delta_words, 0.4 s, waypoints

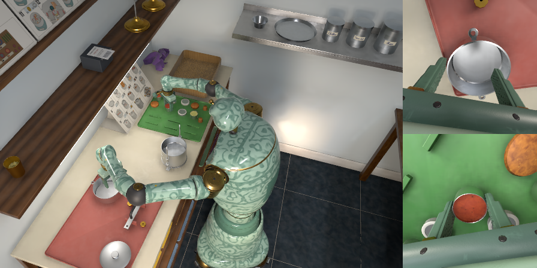R -156 1529 1562, 0 100 -1, -62 1 78, 49. L -387 1436 934, 0 100 -1, -67 -1 -75, 74. Base. Camera 1556, 3 75 66, 100 -4 0

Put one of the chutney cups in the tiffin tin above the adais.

R right 1 up 47 near 42 close 5 L right 0 B500500500
